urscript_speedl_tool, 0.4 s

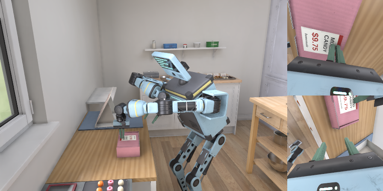R 26 607 1490, -54 84 -3, -84 -54 -4, 60. L -170 679 1368, -1 100 0, -100 -1 -5, 5. Base. Camera 1567, -1 27 96, 100 3 0

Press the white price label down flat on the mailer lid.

speedl(in_tool([0.000, 0.000, 0.000, 0.00, 0.00, 0.00]), a=5) # right
rq_move(116) # right
speedl(in_tool([0.000, -0.057, -0.026, 0.00, 0.00, 0.00]), a=5) # left
rq_move(238) # left
set_base([0.000, 0.000, 0.000])
